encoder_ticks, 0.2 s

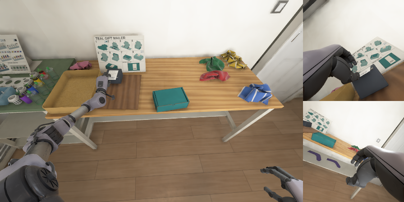R joints 13 33 119 64 -68 -11, 537 -253 989, 24 38 -89, 75 51 42, 45, tips 15 17 124, 23 77 125, 5 77 125, -11 40 66, -27 38 59. L joints -4 54 60 -90 -32 152, 509 735 936, 65 57 -50, -38 -33 -87, 23, tips 15 -28 124, 22 -66 125, 5 -66 125, -11 -40 66, -27 -37 59. Torso joints 582. Base. Head 42 52. Camera 216 50 1529, 46 41 -79, 67 -75 0
2196,2424,3405,2782,1277,1927,45,15,17,124,23,77,125,5,77,125,-11,40,66,-27,38,59,2000,2658,2731,1021,1684,3773,23,15,-28,124,22,-66,125,5,-66,125,-11,-40,66,-27,-37,59,582,0,0,2048,2524,2639

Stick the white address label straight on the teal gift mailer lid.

2196,2423,3406,2782,1277,1927,45,15,17,124,23,78,125,5,76,125,-12,40,65,-27,38,59,2083,2624,2617,841,1706,3905,18,15,-30,124,22,-63,125,5,-62,125,-12,-40,65,-27,-38,59,582,0,0,2048,2523,2639
